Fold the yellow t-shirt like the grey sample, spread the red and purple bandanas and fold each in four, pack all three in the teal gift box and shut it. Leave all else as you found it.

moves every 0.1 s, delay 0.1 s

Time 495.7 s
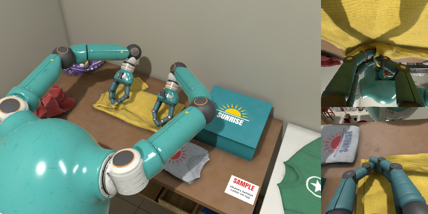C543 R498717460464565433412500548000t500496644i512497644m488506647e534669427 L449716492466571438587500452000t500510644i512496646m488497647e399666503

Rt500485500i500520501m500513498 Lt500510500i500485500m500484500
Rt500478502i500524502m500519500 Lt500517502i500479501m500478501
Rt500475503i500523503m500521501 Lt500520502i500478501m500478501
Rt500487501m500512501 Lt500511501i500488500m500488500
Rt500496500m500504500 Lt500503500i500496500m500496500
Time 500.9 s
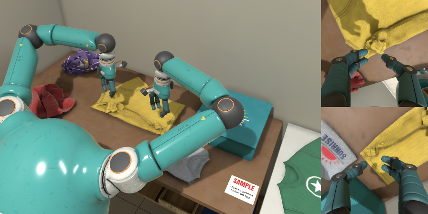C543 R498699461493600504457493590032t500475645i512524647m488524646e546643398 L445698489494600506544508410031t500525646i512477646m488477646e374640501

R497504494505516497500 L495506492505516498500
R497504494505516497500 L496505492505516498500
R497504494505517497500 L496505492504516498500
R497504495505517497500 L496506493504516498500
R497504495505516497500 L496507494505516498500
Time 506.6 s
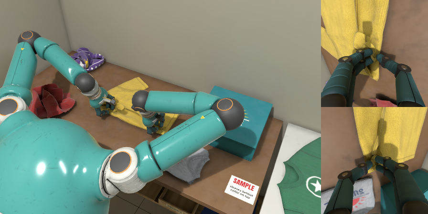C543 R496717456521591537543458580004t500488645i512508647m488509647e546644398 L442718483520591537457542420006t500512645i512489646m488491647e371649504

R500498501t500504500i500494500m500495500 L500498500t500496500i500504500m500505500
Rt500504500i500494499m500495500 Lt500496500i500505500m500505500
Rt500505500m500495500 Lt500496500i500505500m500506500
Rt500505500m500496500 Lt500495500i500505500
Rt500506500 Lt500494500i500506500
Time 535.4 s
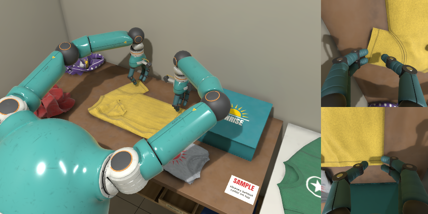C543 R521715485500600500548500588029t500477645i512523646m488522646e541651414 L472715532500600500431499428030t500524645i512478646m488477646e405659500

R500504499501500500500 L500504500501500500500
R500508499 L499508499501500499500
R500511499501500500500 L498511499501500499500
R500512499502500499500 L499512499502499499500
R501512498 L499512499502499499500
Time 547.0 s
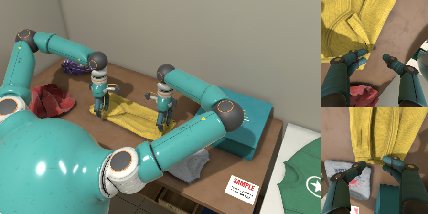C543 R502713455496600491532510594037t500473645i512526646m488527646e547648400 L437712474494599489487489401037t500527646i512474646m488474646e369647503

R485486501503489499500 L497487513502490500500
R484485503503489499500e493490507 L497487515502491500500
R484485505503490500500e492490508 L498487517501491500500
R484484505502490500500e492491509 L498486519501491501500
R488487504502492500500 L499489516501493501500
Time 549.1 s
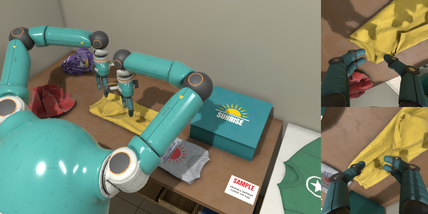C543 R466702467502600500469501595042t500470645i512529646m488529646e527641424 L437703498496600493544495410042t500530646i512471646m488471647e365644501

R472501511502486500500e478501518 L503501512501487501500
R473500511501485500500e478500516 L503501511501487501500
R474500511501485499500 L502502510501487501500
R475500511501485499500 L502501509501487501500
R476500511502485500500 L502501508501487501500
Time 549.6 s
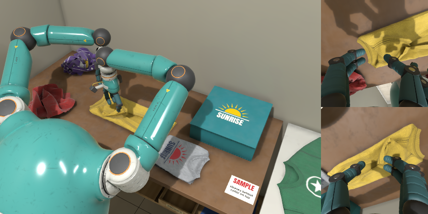C543 R451702473503600503443500582042t500470645i512529646m488529646e515641434 L439703504496600494565497424042t500530646i512471646m488471647e366644502

R477500511502485500500 L502502507501489500500
R478501510501486499500 L502504506501491500500
R480501510501488499500 L502505505501492500500
R482502509501490500500 L502506504501493500500
R483505509500491500500 L501507504501494500500
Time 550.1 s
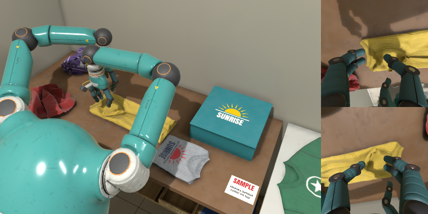C543 R439703479503600506424499565042t500470645i512529646m488529646e503643440 L440705508497600495578499437042t500530646i512471646m488471647e367644502

R484509508500492499500e484504507 L501508504501494500500
R486512508500494499500e485504506 L501509503500494500500
R487512507500494500500 L501509502500494500500
R489513506500494500500 L501509502501494500500
R490512506500495500500 L501508501501495500500
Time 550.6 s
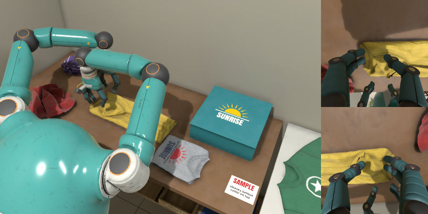C543 R431708483504600506416500554042t500470645i512529646m488529646e495646444 L440710510497600495585500447042t500530646i512471646m488471647e368646503

R491512505500496500500 L500507501500496500500
R492510504500496500500 L500506501500496500500
R495506502 L500504501
hold
hold
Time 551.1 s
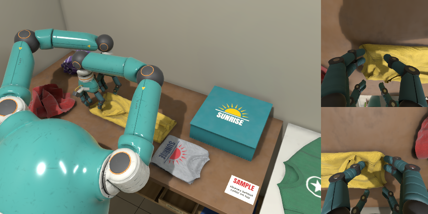C543 R427713485503600506413500549042t500470645i512529646m488529646e490650447 L441713510498600496588500452042t500530646i512471646m488471647e368647503

hold
R500502500 L500502499
R500506500 L500506499
R501509500 L499510499
R501511500499499499500 L499512499500500499500
R501512500 L500512499
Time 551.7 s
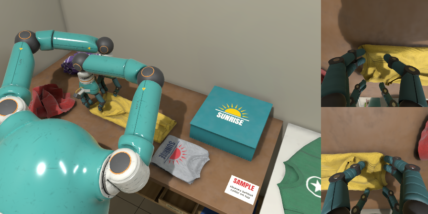C543 R427716485504600506413500549042t500470645i512529646m488529646e490651447 L440716510498600496588500452042t500530646i512471646m488471647e368648503

R500513499499500500500 L500512499
R500512499499500500500 L500512499501500499500
R501510500 L500511499
R501507501 L499509499
R501507500 L499508499
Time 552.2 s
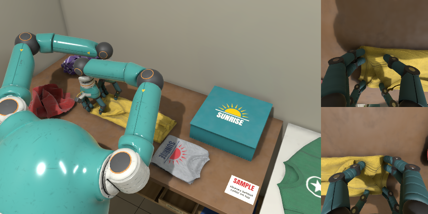C543 R427721485504600504412502548042t500470645i512529646m488529646e490655448 L441721509500600497588498452041t500529645i512471646m488471647e367651504

R501505500 L499506500i500501501
Ri500501501m500501501 L499505500t500502501
R501504500t500500501 L499504500
R501503500
Lt500502501
L499504499
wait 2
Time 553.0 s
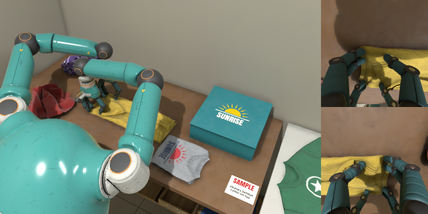C543 R428721485504600504412502548042t500470646i512529647m488529647e490655448 L441720509500600497588498452042t500530646i512471647m488471646e367651504

L499503500
Rt500499501
Lt500502501
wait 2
R501503500t500506500i500495500m500495500 L500504499t500495500i500505500m500505500
R502503500 L501504499t500494500
R502503500t500506500i500495500m500494500 L501504499t500494500i500505500m500505500
R502503499t500506500i500495500m500494500 L501504499t500494500i500505500m500505500
R502503499t500506500i500495500m500495500 L501504499t500494500i500505500m500505500
R502503499t500506500i500495500m500494500 L501504499t500494500i500505500m500505500
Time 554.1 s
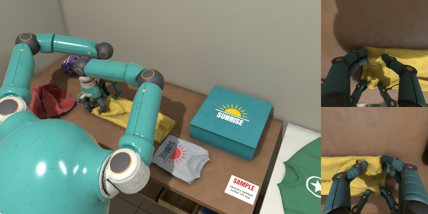C543 R428721485505600504412502548031t500476646i512524647m488523647e491654448 L441720509500600497588498452031t500524646i512477647m488477646e367651504

R502504499t500506500i500495500m500494500 Lt500494500i500505500m500505500
Rt500506500i500495500m500494500 L500504500t500494500i500505500m500505500
R501503500t500501500i500495500m500494500 L501504499t500494500i500505500m500505500
R502503499i500495500m500494500 Lt500499500i500505500m500505500
R502504499i500495500m500494500 L500504500i500506500m500505500
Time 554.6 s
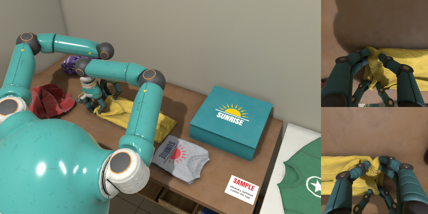C543 R429721484505600504412502548017t500482646i512517647m488516647e492654447 L443720508500600497588498452017t500517646i512483647m488484647e368651504

R503503499499500500500t500499500i500495500m500493499 L501504500i500506500m500505500
R503503499i500495500m500493499 L502504499t500501500i500506500m500505500
R503504499i500494500m500494499 L502504499i500507499m500505500
R503503499i500494500m500494500 L502504499i500507499m500505500
Ri500494500m500494500 Li500507499m500505500
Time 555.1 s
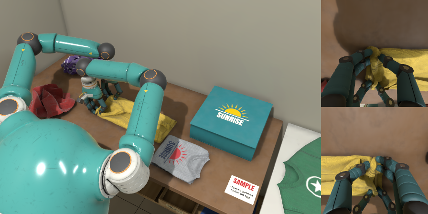C543 R430721484505600504412502548009t500483645i512510647m488508647e493655447 L443720507500600497588499452011t500517645i512488647m488491647e369651504

R502504499i500494500m500494500 Li500504499m500506499
Ri500494499m500494499 Li500501499m500506499
Rt500505499i500496498m500495498 L501503500t500499500i500502499m500502499
Rt500514495i500491495m500490495 Lt500492497i500509497m500506497
Rt500521491i500485492m500485491 L500504500t500484494i500515494m500511494
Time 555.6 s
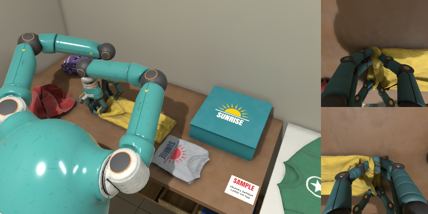C543 R431721484505600504412502548005t500482645i512504647m488503647e493654447 L444720507500600497588499452008t500518645i512490647m488496647e370651504

Rt500521490i500484491m500484491 Lt500480491i500518492m500515492
Rt500520491
hold
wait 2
R501499499 L501499500
R503495498 L502495499
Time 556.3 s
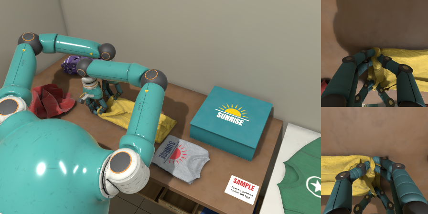C543 R431721484505600503412503548002t500484644i512503646m488502646e493655447 L444721507500600497588499452000t500514644i512495646m488498645e370651504

R504491498501500501500 L504492499499500501500
R504489497 L505490499
R504488497 L505489498
R504488497501500500500 L505488497
R506487497 L506488497500500501500
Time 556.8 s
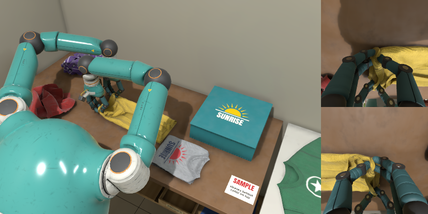C543 R433716482504600505412501548002t500484644i512503646m488502646e496652446 L446716506499600496588499452000t500514644i512495646m488499645e372649504

R507487496 L507487497
R508488495500500501500 L508487496500500501500
R508487495501500501500 L509488495
R509487494 L510488495500500501500
R511486493500500501500e512490492 L511486494
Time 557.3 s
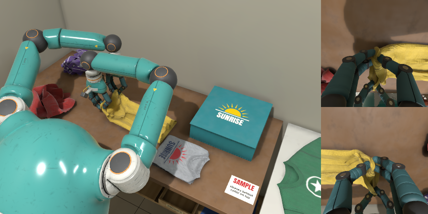C543 R437709480503600506412499548001t500484644i512503646m488502646e501648443 L450709504497600496588500452000t500514644i512495646m488499645e376647503

R513486492500500501500 L513485493500500501500
R514485492501500501500 L514486491501500502500
R516486491501500501500 L516486491
R517486490500500501500 L517486490501500501500e519489493
R518488490500500501500 L518488490501501501500
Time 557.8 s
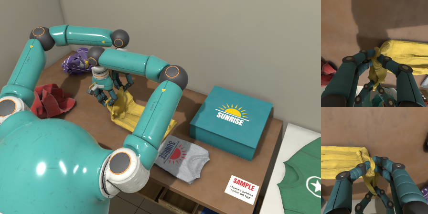C543 R445701475501600508412497548001t500484644i512503646m488502646e509644438 L458701500495600496588503452000t500514644i512495646m488499645e385643501

R518490489500500502500 L518490489501500501500
R518494489500500502500 L518494489500500502500
R519497489501500501500 L519496489501500502500
R519498489501500501500 L519498489
R520498488e520499483 L520499489501500501500
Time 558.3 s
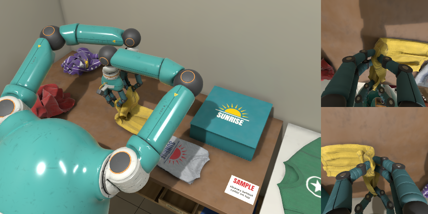C543 R455697469498600509412494548001t500484644i512503646m488502646e521643431 L468697494492600498587506452000t500514644i512495646m488499645e397640497

R520499488500500501500e521499481 L520500488
R520500488500500502500 L521500488501500501500
R520500488501500502500 L521499488501500501500
R520500489 L520500488501500502500
R519500489501500501500 L518500489
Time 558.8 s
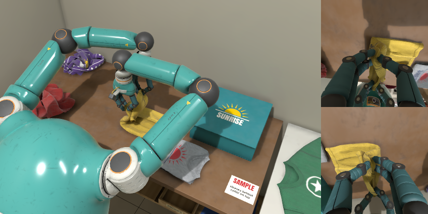C543 R466696463495599511413491548001t500485644i512503646m488502646e532644421 L479697487489599499587509452000t500514644i512495646m488499645e409640492

R518501490 L517501490501500501500
R517503490500500502500 L517504490501500501500
R516506490500500502500 L517507490501501502500
R515509491501500502500 L516509491
R514510492e512504482 L514510492501500501500m500513493
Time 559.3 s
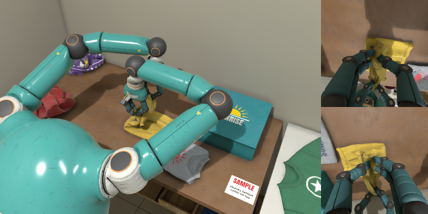C543 R475698457492599512413487547001t500485644i512503646m488502646e541647411 L489699481486599501587513451000t500513644i512495646m488499645e421642485

R513511492501500501500 L513512493501499501500
R512511493 L512512492501500501500
R512512493500500501500 L511512493501500501500
R510512494500500502500 L510511494501500501500
R508511495 L509511495
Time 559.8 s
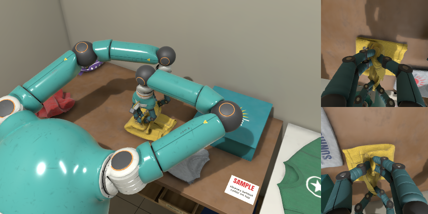C543 R482705453490599513413485547001t500485644i512503646m488502646e547650402 L495705477484599502587515452000t500513644i512495646m488499645e429646480

R508510495501500500500 L508511496
R507511496 L507511496500500501500
R506511496500500501500 L506511496
R505511496500500501500 L505511496
R505510497 L505510497501500500500
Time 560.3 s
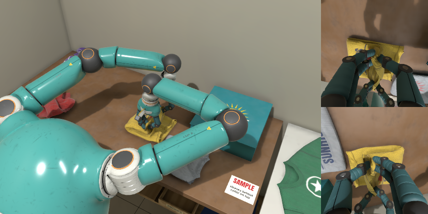C543 R486711451488598514413483547001t500485644i512503646m488502646e550654396 L499711475482598503586517452000t500513644i512495646m488499645e434651476

R504509498 L504509498
R503508498 L503508498
R502505499 L502505499
hold
hold
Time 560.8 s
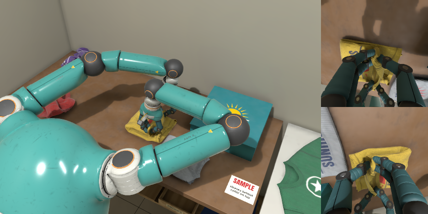C543 R488715450489598514413483547001t500485644i512503646m488502646e551656394 L501715474482598504586517452000t500513644i512495646m488499645e436653474

R500500500500500501500
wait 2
Ri500485492m500485492
Rt500513494i500493495m500493495 Lt500489496i500507496m500505497
Rt500501499i500508499m500509499 Lt500501499i500493499m500490500
Rt500492501i500518500m500519500 L500501500t500510502i500484501m500480502
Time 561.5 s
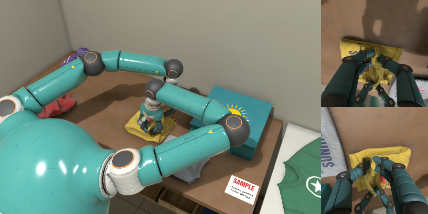C543 R488715450488598514414482547002t500485644i512505646m488503646e552656393 L501715474482598504586517452000t500513644i512494646m488498645e436653474

Rt500490502i500518501m500520501 Lt500512502i500483501m500479502
Rt500490502i500515501m500515501 Lt500511502i500486501
Rt500496500i500506500m500506500 Lt500505501i500494500m500494500
Rt500499500i500501500m500501500 Lt500501500i500499500
Lt500499500
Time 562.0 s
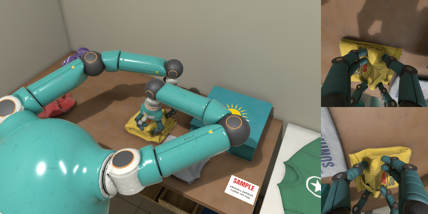C543 R488715450488598514414482547031t500475645i512523647m488523646e552656393 L501715474482598504586517452032t500525646i512476647m488477647e436653474

hold
R500500500500500499500
R501500500499500498500 L501500499499500498500
R502500499498500496500 L502499499498500496500
R503500498498500495500 L503499499497500495500e495496506
R503500498497500494500 L503500498497500495500
R503500498497500494500 L504500497497500495500
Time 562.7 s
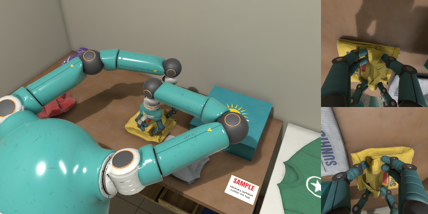C543 R489715449493599512413488547031t500476646i512523647m488523646e551655396 L502715474487599501587512452031t500524646i512477647m488477647e434653476

R503500498497500495500 L504500497497500495500
R504500498497500495500 L504500498497500495500
R505500498497501495500 L505500497497500495500
R505500497498501495500 L506499497497499496500
R506500496498500496500 L506500497498499496500
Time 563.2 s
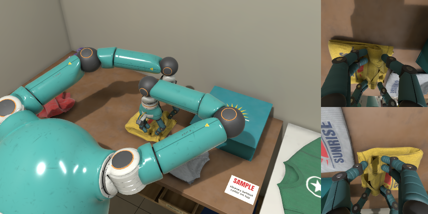C543 R491715448503600506412499548031t500476646i512523647m488523646e549654400 L504715472497600496587501451031t500524646i512477647m488477647e432652479

R507500496498500497500 L506500496498500496500
R507500496498500497500e499494498 L507500496498500497500
R507500496498500496500e499494499 L508500496498500497500
R508499496498500496500 L508500495498500496500
R508499496498500497500 L508499496498500496500
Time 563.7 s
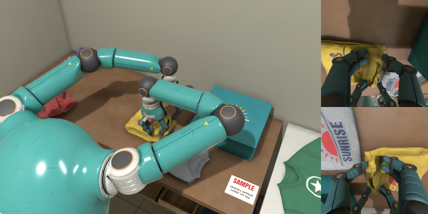C543 R495714446510599503413507548031t500476646i512523647m488523646e548652400 L508715470503600492588493452031t500524646i512477647m488477647e432653480

R508499495498500497500 L508499496498500497500
R509500495499500497500 L508500495499500497500
R509500495499500498500 L509500495499500498500
R509499495 L510499495
R510499495 L510499494
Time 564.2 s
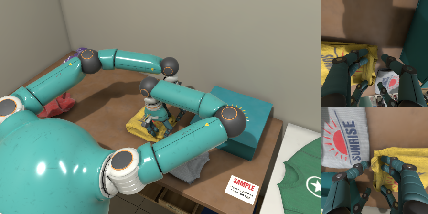C543 R500714443515599500413513548031t500476646i512523647m488523646e549652398 L513714467509599489587487452031t500524646i512477647m488477647e433655479

R510499494 L510499494
R509499495 L509499495
R507499497 L507498497
R504498498 L504497498
R501493499 L502493499
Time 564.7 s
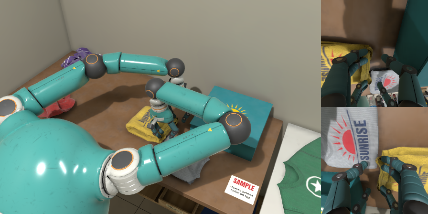C543 R505714441515599500413513548031t500476646i512523647m488523646e551652392 L518714465509599489587487453031t500524646i512477647m488477647e438656473

R500488499 L500489500
R500484500 L500485500
R500483500 L500483500
R499483500501500501500 L499483501
R498484500501500502500 L497484503
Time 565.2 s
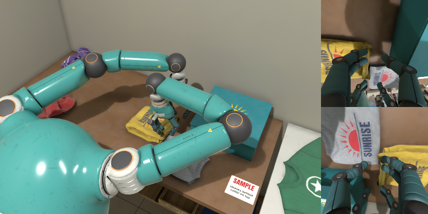C543 R505707440515599500413513548031t500476646i512523647m488523646e551649390 L518707464509599489587487452031t500524646i512477647m488477647e438653471

R497484501501500503500 L494484505
R495485501501500503500 L491484506
R493485500501500503500 L488485509
R492485501501500503500 L486485511
R491485501501500503500e496491501 L485485512
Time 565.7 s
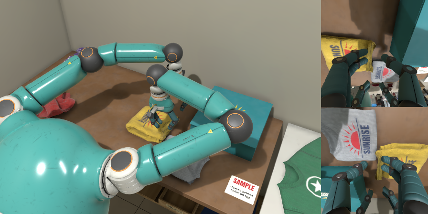C543 R502698441510599502413508548031t500476646i512523647m488523646e550647389 L514698467509599489587487452031t500524646i512477647m488477647e435648474

R490485501501500503500 L483485513
R489485501501500502500 L482484514
R489485501501500502500 L481485514
R488485501501500503500 L480485515500500500500
R489487502501500503500 L482487515
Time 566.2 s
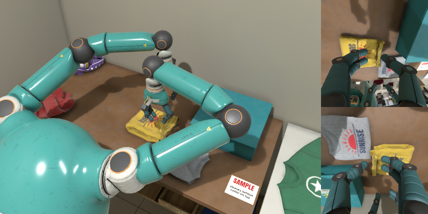C543 R497690441505600504412503548031t500476646i512523647m488523646e549643390 L505690474509599489587487453031t500524646i512477647m488477647e425643481

R493492501 L489492509
hold
hold
hold
R500502504500505500500t500496500i500504500m500504500 L490498503e490494505
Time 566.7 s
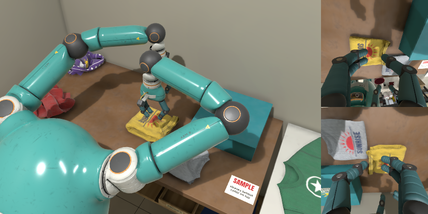C543 R494686442503600505412500548031t500476646i512523647m488523646e548641391 L500686478509599489587487453031t500524646i512477647m488477647e421641485

R500504507500510499500t500493500i500507500m500507500 L479496506501500501500
R499505508499512499500i500507500m500507500 L474495507
R500505509499512499500 L474495506
R500505509500513499500 L474495506501500501500
R500506509500514499500 L473495507
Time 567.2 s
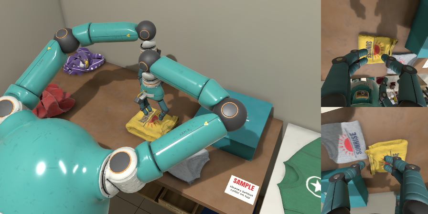C543 R494688445505600503422501562044t500469646i512530647m488530647e546641395 L490684481509599490587488453031t500524646i512477647m488477647e411638490

R500506509500515499500 L472495507501500501500
R500507509500515499500 L471495507500500502500
R501507509500516499500 L470495506500500502500
R501508509500516499500e496497506 L471495506501500501500
R501508509500517499500e496498506 L471495506501500501500e474493504
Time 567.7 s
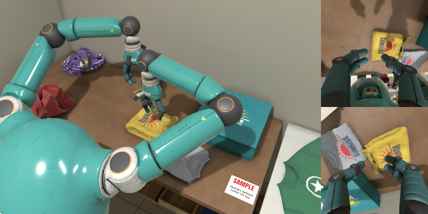C543 R494692450507600501442503582045t500469646i512531647m488531646e545641400 L474682485506599491587490452031t500524646i512477647m488477647e396636495

R501508508500517499500 L471495505501500502500e475494503
R501509508500517499500 L472496504
R501510508500517499500 L473497505501500502500
R501510508500517499500 L473497504
R502510507500518499500 L475497503501500501500
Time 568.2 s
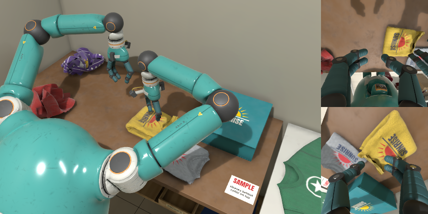C543 R494697454509600498472504596045t500469646i512531647m488531646e543641404 L458679487504600493588493452031t500524646i512477647m488477647e382634497

R502510506500518499500 L476498503501500501500
R502510506500517499500 L476499502501500501500
R502510506500516499500 L477499501501500501500
R502511505500515499500 L478499501501500501500
R503511504501513499500 L480499501501501501500e482497497
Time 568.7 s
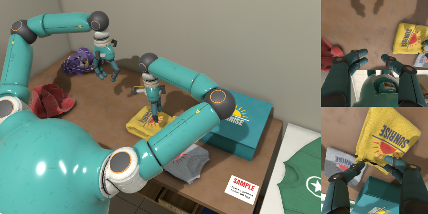C543 R496702458510599495505505600045t500469646i512531647m488531646e542643408 L445678489503600496588495452031t500524646i512477647m488477647e370634498

R503511504501512499500 L481499501501501501500
R503511503501511498500 L481498500501500501500
R502511503501510498500e498500503 L482499500501500501500
R502511503501510499500 L484499500501500501500
R503511502501510499500 L485499499501500501500
